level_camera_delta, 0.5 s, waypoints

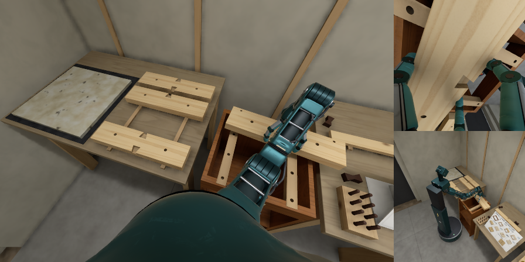R 342 564 363, -9 98 -19, -42 -21 -88, 128, tips 0 -91 149, 55 32 156, -54 31 155. Base. Camera 698, 0 82 58, 100 0 0

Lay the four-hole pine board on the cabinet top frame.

R480488605501487499485t500538509i471483498m529482497 B500500500
